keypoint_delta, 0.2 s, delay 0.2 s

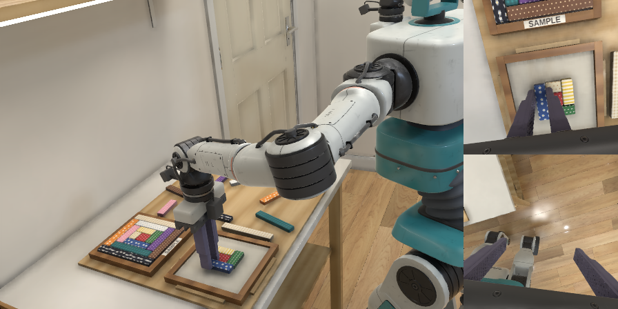R 425 418 1297, 0 100 0, 80 0 60, 128. L -120 626 787, 0 100 0, 48 0 88, 21. Camera 669, -5 43 90, 99 11 0

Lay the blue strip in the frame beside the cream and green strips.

R500500500 L500500500507500513493500487
